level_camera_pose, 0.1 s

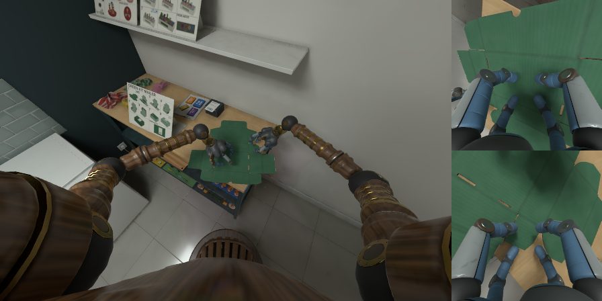R 210 824 617, -46 88 13, 27 0 96, 60, tips 0 -40 179, 40 0 179, 0 39 179, -41 1 178. L 1 827 509, 46 89 -4, -68 32 -66, 57, tips 0 36 177, 39 0 179, 0 -40 179, -37 -1 178. Base. Head 5 55. Camera 859, 0 82 57, 100 0 0
R553706404454588513527500596060t500500500i500500500m500500500r500500500 L500707377546589496432532434057t500500500i500500500m500500500r500500500 B500500500 E500500

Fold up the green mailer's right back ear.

R553705404440578517527500596060r500500501 L500709377547588496432533434072t500516505i501500500r491506503
